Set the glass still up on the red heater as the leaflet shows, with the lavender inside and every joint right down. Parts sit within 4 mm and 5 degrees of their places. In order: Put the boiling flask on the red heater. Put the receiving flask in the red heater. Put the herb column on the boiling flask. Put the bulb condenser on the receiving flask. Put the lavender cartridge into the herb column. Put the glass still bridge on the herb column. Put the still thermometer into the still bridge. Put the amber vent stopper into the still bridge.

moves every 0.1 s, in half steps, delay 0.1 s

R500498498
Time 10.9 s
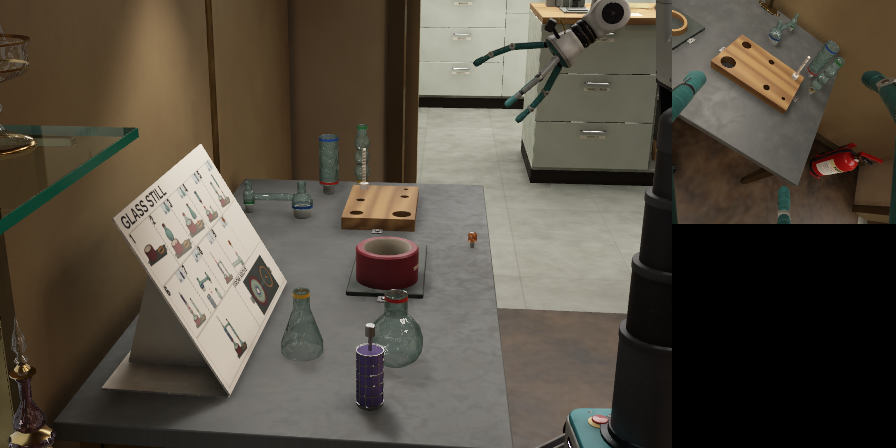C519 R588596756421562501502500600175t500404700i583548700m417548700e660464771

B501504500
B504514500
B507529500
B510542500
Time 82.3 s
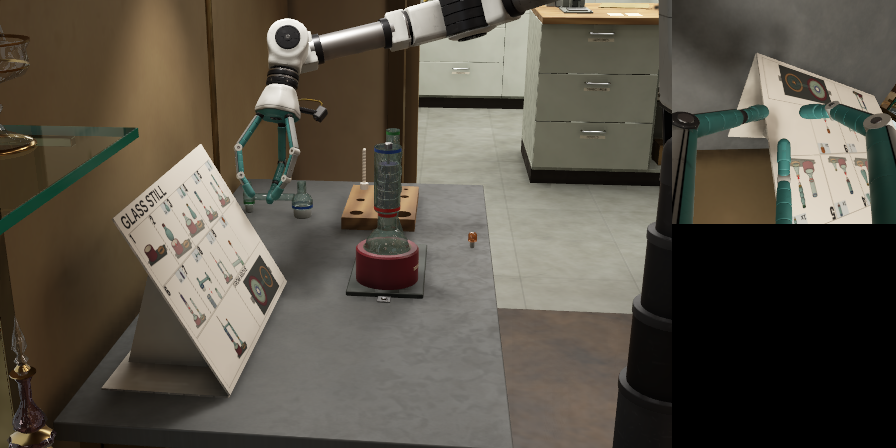C519 R461618639486587452477450416038t500475700i522513700m478513699e558542693

B500499500
B500492500
B501483500
B502472500
B503463500
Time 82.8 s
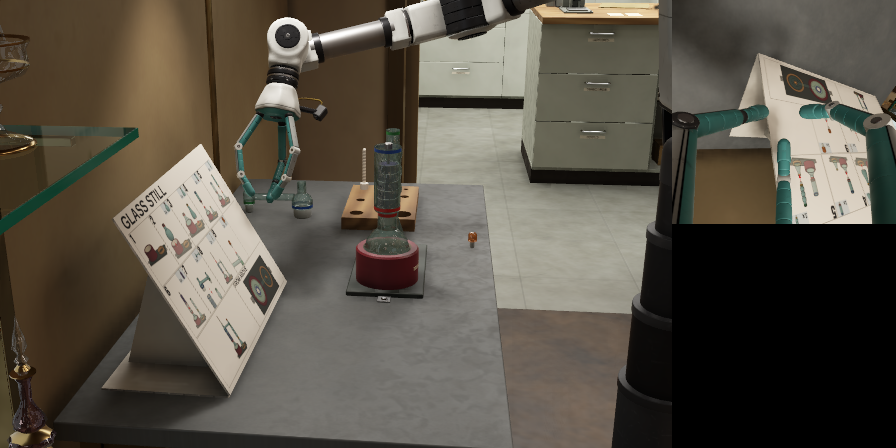C519 R461618640486587453477451416038t500475700i522513700m478513699e558542696

B503454500
B503448500
B503442501
B504438501
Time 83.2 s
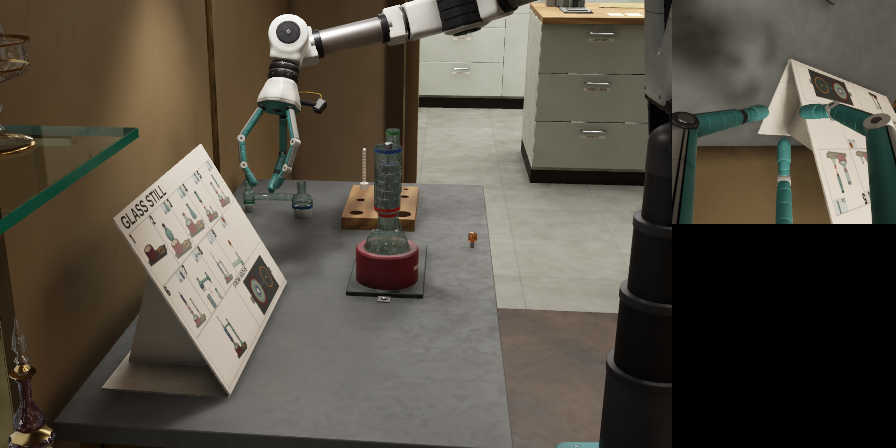C519 R460618659486587452477450416038t500475700i522513700m478513699e558543714

B504434500
B504432500
B504431500
B504432500
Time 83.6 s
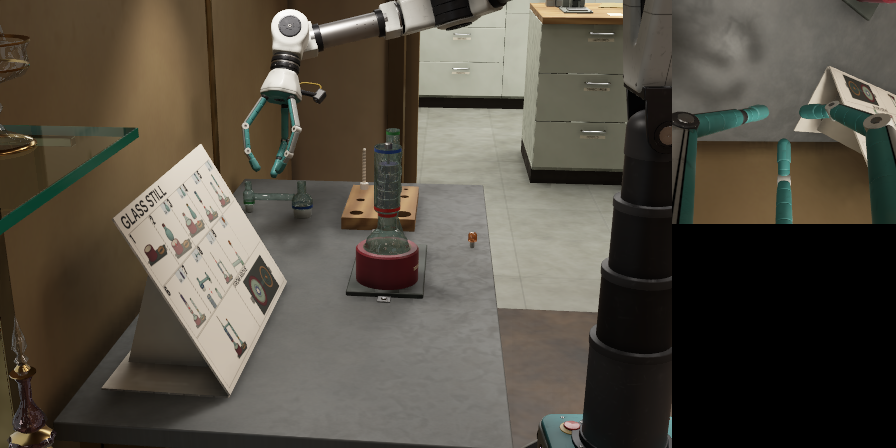C519 R460618686486587452477450416038t500475700i522513700m478513699e557542741

B504434500
B504438500
B504442500
B503448500
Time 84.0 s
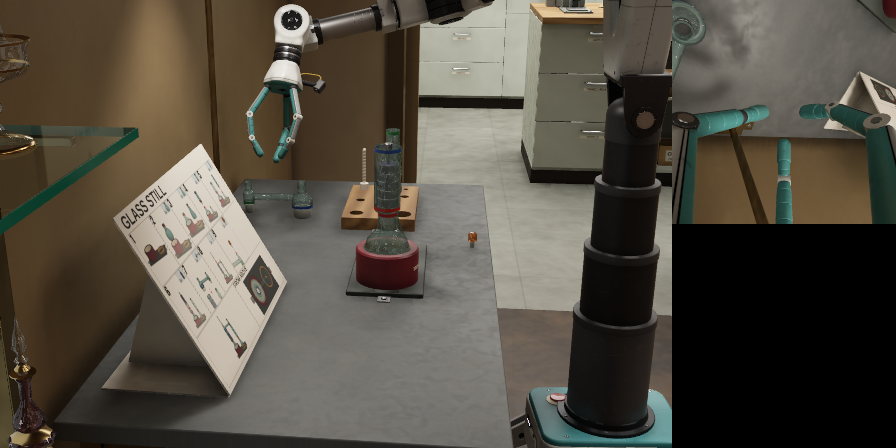C519 R459618714486587452477450417038t500475700i522513700m478513699e556542768

B503455500
B502464500
B502473500
B501482500
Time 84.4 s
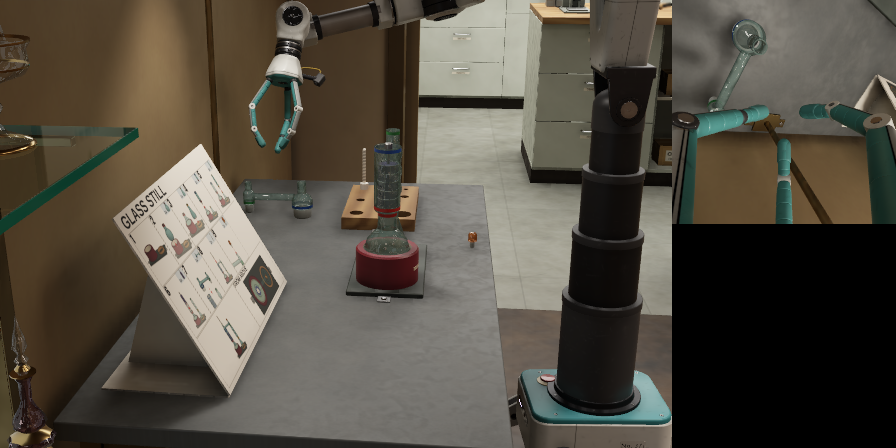C519 R458618734486587452477450417038t500475700i522513700m478513699e555542787

B501491500
hold
hold
hold
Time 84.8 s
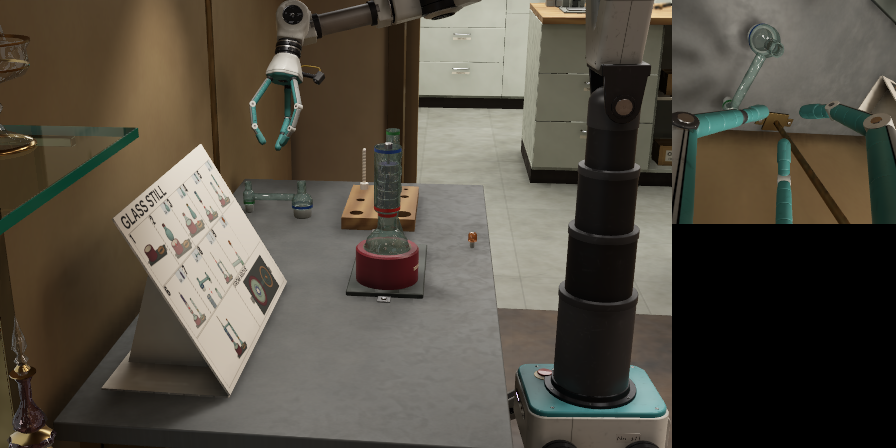C519 R458618738486587452477450417038t500475700i522513700m478513699e555542792

hold
hold
hold
hold
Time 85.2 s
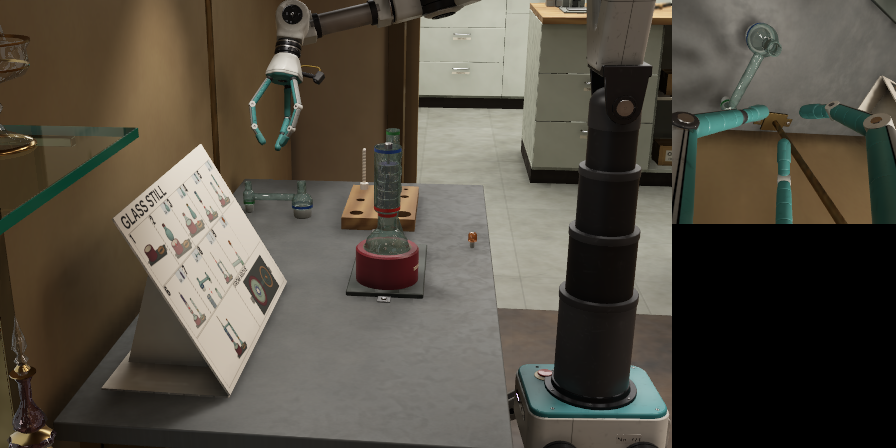C519 R458618737486587452477450416038t500475700i522513700m478513699e555542792

hold
hold
R502516499
R502538500
